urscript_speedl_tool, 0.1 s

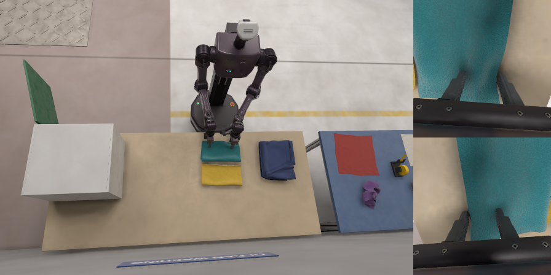R 215 1843 601, 6 95 -31, 3 -32 -95, 45. L 387 1842 600, -4 96 -28, -3 27 96, 55. Base. Camera 2686, 10 94 33, 99 -10 0

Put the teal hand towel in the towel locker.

speedl(in_tool([0.005, -0.005, -0.006, 0.00, 0.00, 0.00]), a=5) # right
rq_move(150) # right
speedl(in_tool([0.000, 0.005, -0.006, 0.00, 0.00, 0.00]), a=5) # left
rq_move(129) # left
set_base([0.000, 0.000, 0.00])
